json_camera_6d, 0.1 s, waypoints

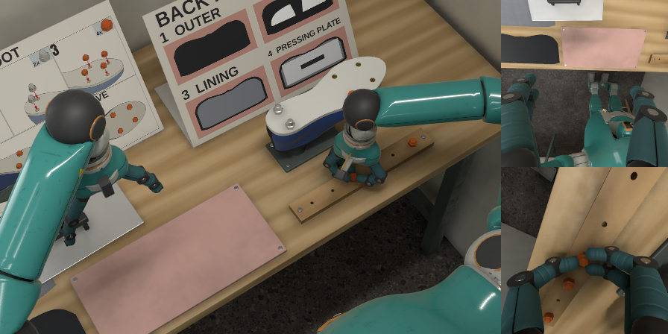R 205 21 1583, 4 52 85, -89 -37 26, 8, tips 0 -16 130, 12 10 131, -12 9 131. L -207 62 1177, 4 52 85, 86 -46 24, 126, tips 0 75 145, 12 -74 147, -12 -74 147. Base. Camera 1386, -4 -52 -85
{"right": {"position": [0.205, 0.021, 1.583], "rotation": [-0.447, 0.772, -0.452, -0.894, -0.365, 0.260], "gripper": 0.008, "thumb": [0.000, -0.016, 0.130], "index": [0.012, 0.010, 0.131], "middle": [-0.012, 0.009, 0.131]}, "left": {"position": [-0.207, 0.062, 1.177], "rotation": [-0.517, -0.721, 0.460, 0.855, -0.459, 0.241], "gripper": 0.126, "thumb": [0.000, 0.075, 0.145], "index": [0.012, -0.074, 0.147], "middle": [-0.012, -0.074, 0.147]}, "base": [0.000, 0.000, 0.000]}

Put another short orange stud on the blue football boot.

{"right": {"position": [0.205, 0.021, 1.581], "rotation": [-0.460, 0.766, -0.449, -0.887, -0.377, 0.266], "gripper": 0.000, "thumb": [0.000, -0.012, 0.129], "index": [0.012, 0.008, 0.130], "middle": [-0.012, 0.008, 0.130]}, "left": {"position": [-0.207, 0.061, 1.177], "rotation": [-0.517, -0.721, 0.462, 0.855, -0.458, 0.242], "gripper": 0.126, "thumb": [0.000, 0.075, 0.145], "index": [0.012, -0.074, 0.147], "middle": [-0.012, -0.074, 0.147]}, "base": [0.000, 0.000, 0.000]}
